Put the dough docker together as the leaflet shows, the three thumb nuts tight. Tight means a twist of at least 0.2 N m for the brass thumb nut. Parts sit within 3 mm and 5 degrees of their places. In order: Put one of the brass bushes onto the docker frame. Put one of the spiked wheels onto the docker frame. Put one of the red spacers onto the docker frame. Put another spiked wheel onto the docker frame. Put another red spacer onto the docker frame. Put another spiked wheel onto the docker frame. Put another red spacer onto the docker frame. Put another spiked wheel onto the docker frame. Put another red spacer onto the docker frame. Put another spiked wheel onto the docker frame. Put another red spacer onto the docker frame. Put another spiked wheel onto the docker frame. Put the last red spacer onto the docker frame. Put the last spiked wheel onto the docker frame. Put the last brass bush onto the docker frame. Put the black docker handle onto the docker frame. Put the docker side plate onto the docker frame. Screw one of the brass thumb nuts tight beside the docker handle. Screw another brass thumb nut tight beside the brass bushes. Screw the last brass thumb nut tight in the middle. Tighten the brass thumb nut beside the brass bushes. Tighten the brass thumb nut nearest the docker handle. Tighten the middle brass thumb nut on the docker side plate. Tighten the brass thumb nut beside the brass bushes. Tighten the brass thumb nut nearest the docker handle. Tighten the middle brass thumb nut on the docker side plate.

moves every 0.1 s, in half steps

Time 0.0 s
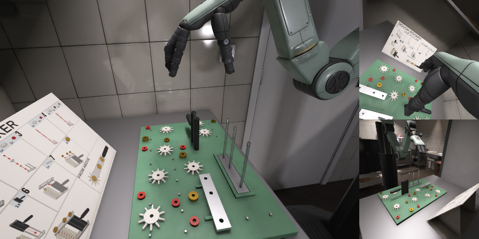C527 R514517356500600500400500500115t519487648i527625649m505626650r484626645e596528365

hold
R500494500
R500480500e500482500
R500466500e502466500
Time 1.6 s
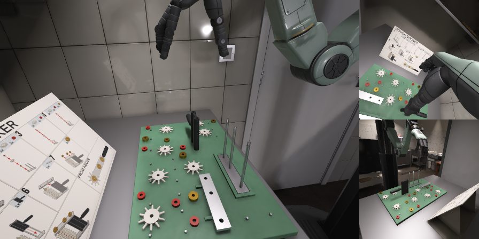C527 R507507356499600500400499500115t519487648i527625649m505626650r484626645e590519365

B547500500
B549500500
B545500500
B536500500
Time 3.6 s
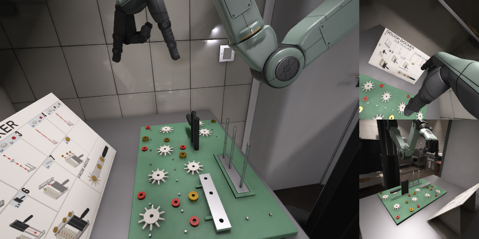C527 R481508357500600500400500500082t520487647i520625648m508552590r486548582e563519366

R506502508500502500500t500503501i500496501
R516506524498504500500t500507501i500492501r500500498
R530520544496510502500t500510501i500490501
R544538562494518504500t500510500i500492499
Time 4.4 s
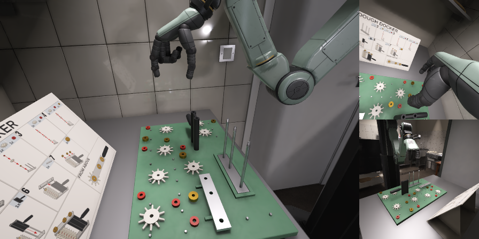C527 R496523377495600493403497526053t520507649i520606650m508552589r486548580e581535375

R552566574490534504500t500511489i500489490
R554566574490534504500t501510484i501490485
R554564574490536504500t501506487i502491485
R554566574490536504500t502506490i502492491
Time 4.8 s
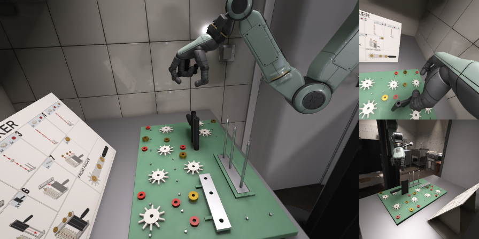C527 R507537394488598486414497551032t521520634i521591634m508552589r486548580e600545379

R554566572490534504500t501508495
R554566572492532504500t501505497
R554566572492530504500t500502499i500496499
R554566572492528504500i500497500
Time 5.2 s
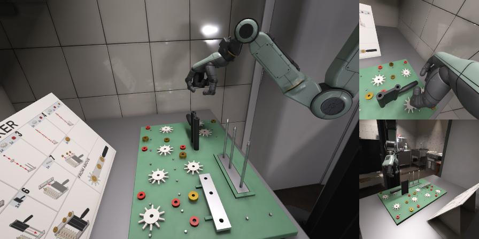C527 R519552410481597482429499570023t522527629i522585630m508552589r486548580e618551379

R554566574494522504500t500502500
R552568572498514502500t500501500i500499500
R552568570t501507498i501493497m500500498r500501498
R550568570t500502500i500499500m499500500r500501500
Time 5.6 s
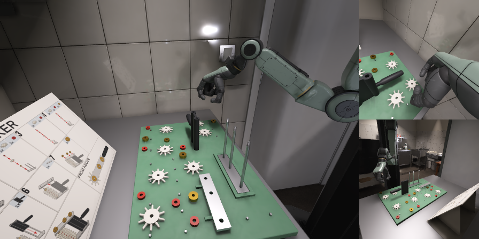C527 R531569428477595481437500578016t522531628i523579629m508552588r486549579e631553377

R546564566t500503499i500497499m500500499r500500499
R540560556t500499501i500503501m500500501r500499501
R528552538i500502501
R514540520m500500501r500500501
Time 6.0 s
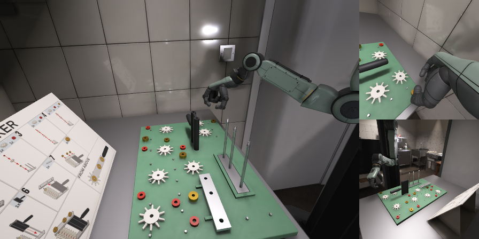C527 R539580438477595481437500578017t522531628i523581630m508552589r486548579e636553375

R506526508
R504516504
hold
R500502500
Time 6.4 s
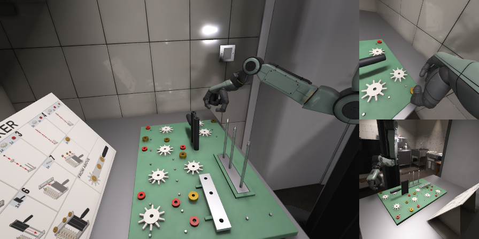C527 R540584439477596482437500578017t522531628i523582631m508552589r486548580e637553374

hold
hold
R500494500
R500482500e500482500
R500466500e500464500
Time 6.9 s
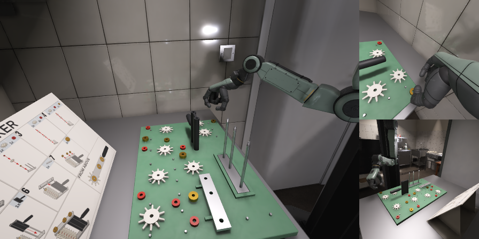C527 R539581439477596482437500578017t522531628i523582631m508552589r486548580e637552374

R500456500e500456500
R500458500e500458500
R500466500e500462500
R500484500e500478500
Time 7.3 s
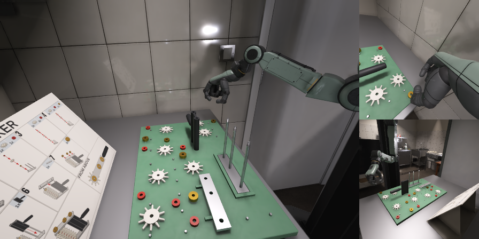C527 R539573439477596482437500578017t522531628i523582631m508552589r486548580e637543374

hold
hold
hold
hold
R500506498
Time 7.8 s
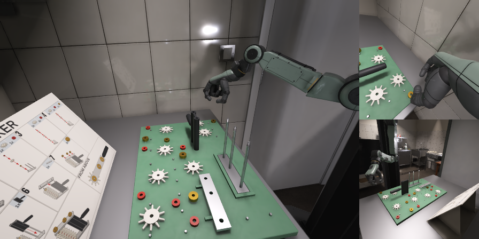C527 R539573439477596482437500578017t522531628i523582631m508552589r486548580e637542374

R500518496
R502542494
R502562494
R502570494
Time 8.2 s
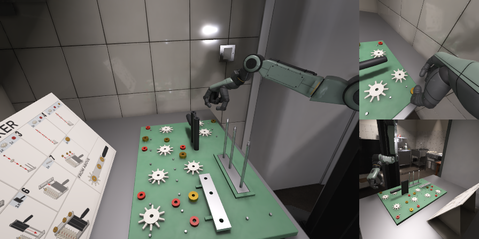C527 R540583438477596482437500578017t522531628i523582631m508552589r486548580e639542372

R502568496
R500554498
R500538498
R500520500
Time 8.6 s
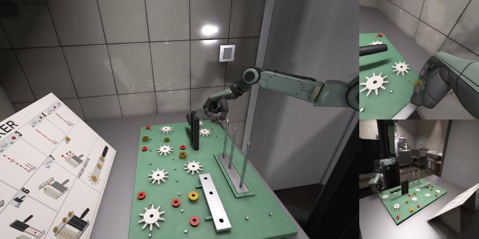C527 R540594437477596482437500578017t522531628i523582631m508552589r486548580e640542371

hold
hold
hold
hold
R502508498t500501500i500499500
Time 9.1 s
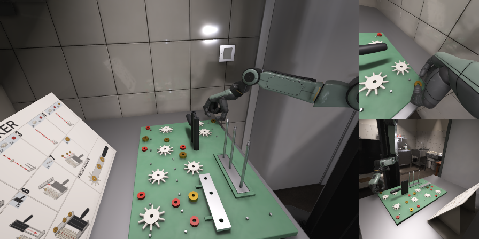C527 R540595438477596482437500578017t522531628i523582631m508552589r486548580e640542371

R502516498t500502500i500497499r500500499
R502516498t500501500i500499500r501500500
R500512500r500500501
R500510500500502500500r500500501
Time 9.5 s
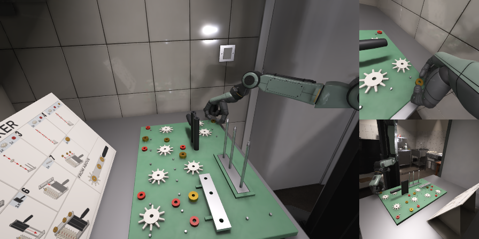C527 R540598437477596482437500578015t522532628i523580630m508552589r487548580e641542371

R500506500
R500504500
R500504500
hold
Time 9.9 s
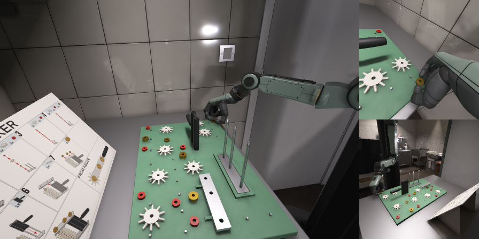C527 R540599437477596482438500578015t522532628i523581631m508552589r487548580e641542371

hold
R500500500
hold
hold
R500502500
R500504500
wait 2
R500498500t500503500i500497500
R500494500t500505500i501495500
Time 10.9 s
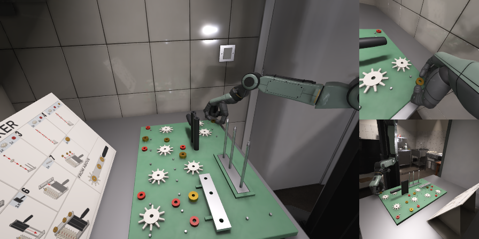C527 R540599437477596482438500578015t522532628i523581630m508552589r487548580e641542371

hold
Ri501495500
Ri500495500
Rt500501500i500495500
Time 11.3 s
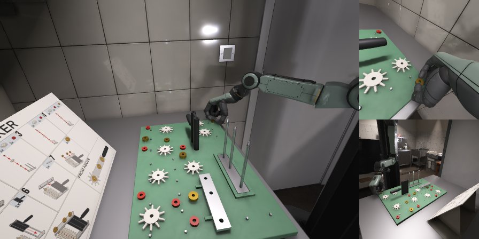C527 R540598437477596482438500578008t522536629i524574631m508552589r487548580e641542371

Rt500499499i500499499r500500499
R500500500t500502498i500498498m500500496r500500496
Rt500502499
Rt500503499i500497499m500500496r500500496
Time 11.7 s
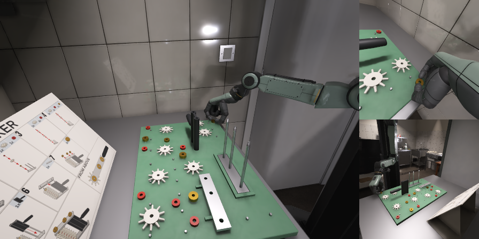C527 R540598437477596482438500578008t523536628i524574630m508552586r487548577e641542371

Rt500502500i501497500m500500496r500500497
Rt500501500r500501497
hold
hold
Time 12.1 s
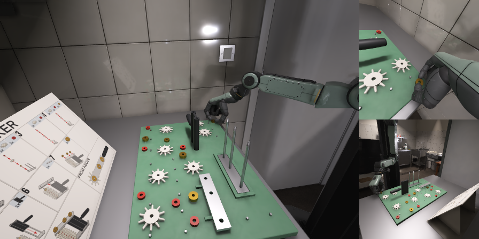C527 R540598437477596482438500578008t523536629i524573631m508552582r487549573e641542371

R500484498
R500468494
R500454474
R502448450
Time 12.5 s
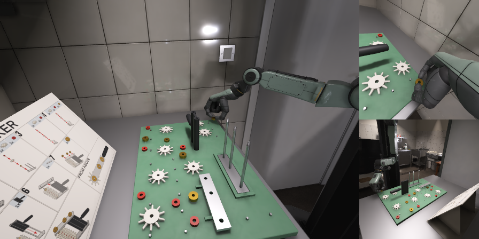C527 R540594436477596482438500579008t523536629i524573631m508552582r487549573e642542370

R502446430
R500444418t500502499i500497498
R503444412t500503499m500500499r500500499
R503446410m500501498r500501498
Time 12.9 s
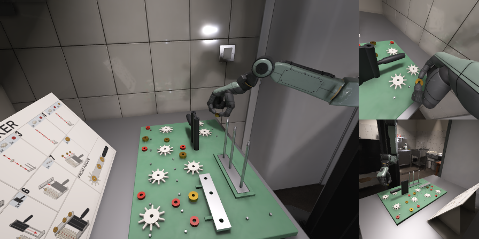C527 R541580418477596483438499579008t523536629i524573631m508552582r487549573e650542366

R501448410498500500500t500504498i501496498m500501497r500501497
R501448410m500500497r500501497
R503448410498500500500m500500497r500501497
R503448410m500501497
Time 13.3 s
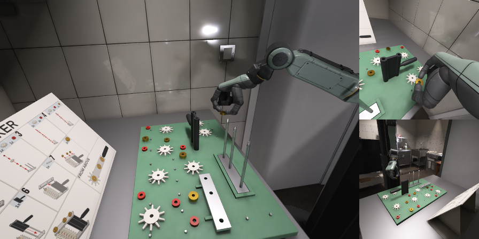C527 R541569401477596483439499579008t523536629i524573631m508553579r487551570e656541368

R501448410498500498500
R501450408
R501456408498500500500
R501462408
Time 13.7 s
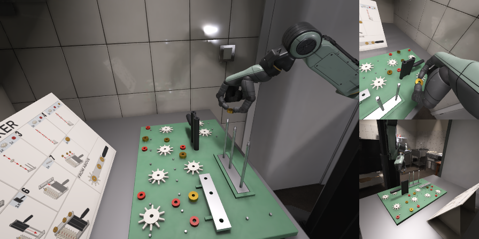C527 R542557379476596483440499580008t523536629i524573631m508554576r487551568e654541373

R501468408
R501472406498500498500
R501482404
R499492400
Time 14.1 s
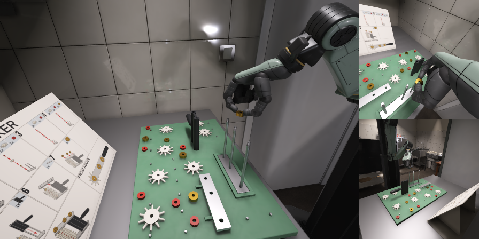C527 R543551358476596484440499580008t523536629i524573631m508554576r487551568e646542375

R499502408
R500510422
R502514448
R500516472
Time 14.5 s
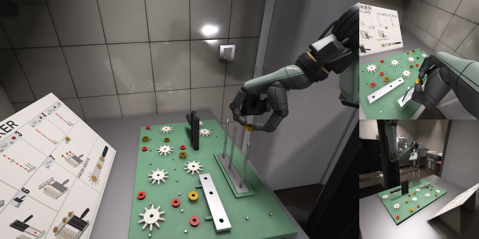C527 R543553342477596483440499580008t523536629i524573631m508554576r487551568e639542372

R500514488i500496498m500500499r500501499
R500508494498500500500t500502499i500497499m500500501r499500500
R500504496i500498499m500499503r500499502
Rm500499504r500498504
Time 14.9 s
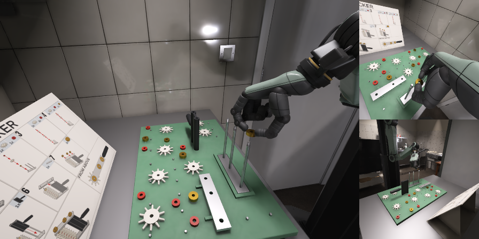C527 R543555340477596483440500580008t523536629i524573631m508554577r486552568e639542372

Rm500499504
Rr500499502
hold
hold
hold
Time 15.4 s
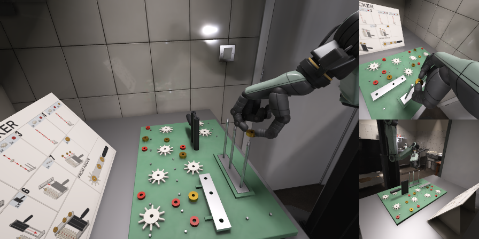C527 R543555340477596482440500580008t523536629i524573631m508553581r486549572e639542372

hold
R496502496
R494504490500500498500
R492504486498500496500
R492504486
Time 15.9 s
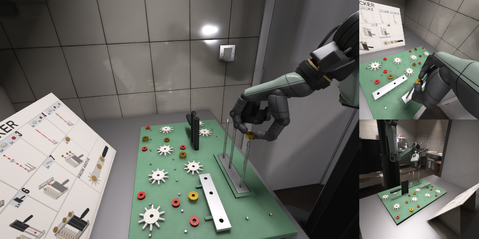C527 R542555338478596482440501580008t523536629i524573631m508553581r486549572e637542370

R492504488498500498500
R496504492
R498504496
R500508500
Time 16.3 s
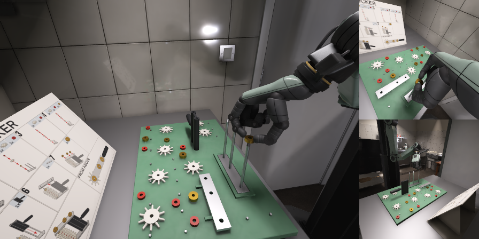C527 R541556336479596481440503580008t523536629i524573631m508553581r486549572e636542369

R500510500
R500510500
R500506500
hold
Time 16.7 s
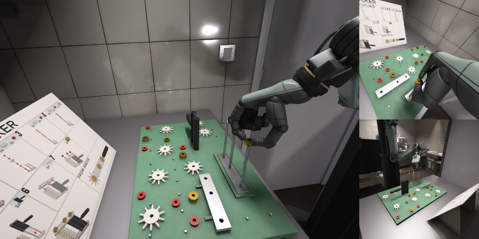C527 R541558336479596481440503580008t523536629i524573631m508553581r486549572e636542370

hold
R500518502
R500532502
R500522502
